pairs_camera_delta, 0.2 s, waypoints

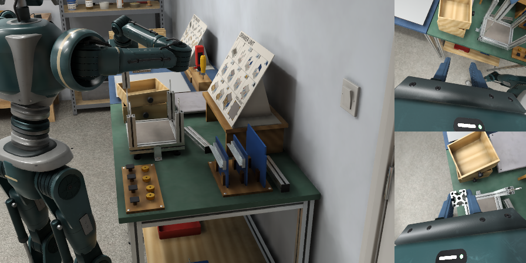R -291 -273 1881, -9 53 85, 98 -9 17, 30. L -607 -312 1932, 63 62 47, 27 39 -88, 46. Base. Camera 1641, -2 -91 -41

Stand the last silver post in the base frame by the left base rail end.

R: position x=+1 y=+36 z=+16 rotation rx=+0.1 ry=+0.0 rz=+0.0 grip=-30 | L: position x=+0 y=+0 z=+0 | base forward=+0 left=+0 turn_left=+0.0
